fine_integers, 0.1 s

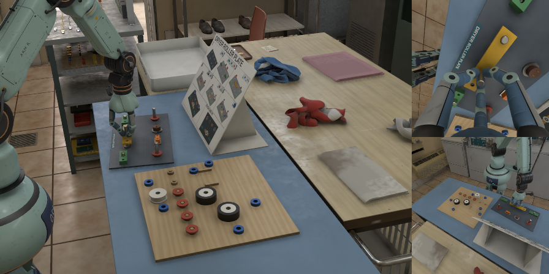R 354 341 905, -3 6 -100, 99 -10 -4, 6, tips 0 -10 147, 10 7 146, -9 6 146. Base. Camera 260 -1212 1685, 20 86 -47, 97 -25 -4
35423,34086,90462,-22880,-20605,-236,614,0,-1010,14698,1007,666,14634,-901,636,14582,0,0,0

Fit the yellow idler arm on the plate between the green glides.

35429,34092,90025,-22876,-20601,-264,0,100,280,14052,-897,-538,13329,877,-204,13480,-6,-2,2
